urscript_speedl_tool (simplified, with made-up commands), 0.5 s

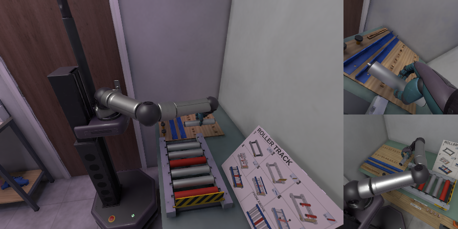R 159 622 857, -1 100 5, -13 -5 99, 31, tips 15 24 124, 23 70 125, 5 70 125, -10 43 56, -22 42 51. Base. Camera 745, -2 55 84, 100 3 0

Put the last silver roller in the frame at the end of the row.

speedl(in_tool([0.187, -0.100, 0.018, 0.01, 0.02, -0.02]), a=5)
rq_move(211)
set_thumb([0.000, 0.000, 0.000])
set_index([0.000, 0.000, 0.000])
set_middle([0.000, 0.000, 0.000])
set_ring([0.000, 0.000, 0.000])
set_little([0.000, 0.000, 0.000])
set_base([0.000, 0.000, 0.000])
